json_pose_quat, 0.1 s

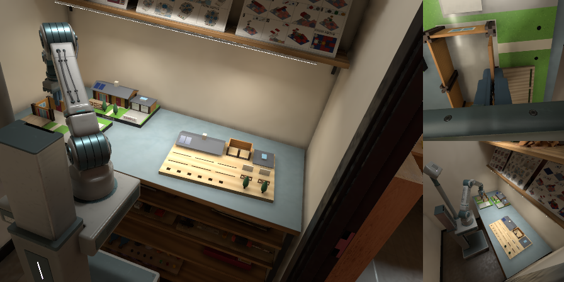R 427 451 139, 0 5 -100, -100 -1 0, 3. Base. Camera -572 -520 854, 82 17 -55, 29 -94 15
{"arm": {"position": [0.427, 0.451, 0.139], "rotation": [0.019, -0.712, 0.702, 0.016], "gripper": 0.003}, "base": [0.000, 0.000, 0.000]}

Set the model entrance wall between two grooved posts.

{"arm": {"position": [0.427, 0.451, 0.137], "gripper": 0.000}}
